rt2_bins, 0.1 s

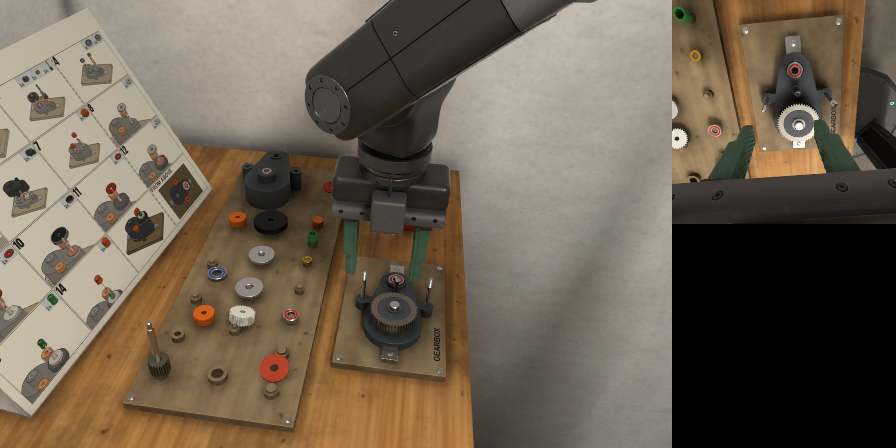R 479 50 85, 0 0 -100, -67 -75 0, 58. Camera 128 360 498, 65 -45 -61, -56 -83 2

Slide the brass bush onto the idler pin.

0 145 131 126 128 128 128 197
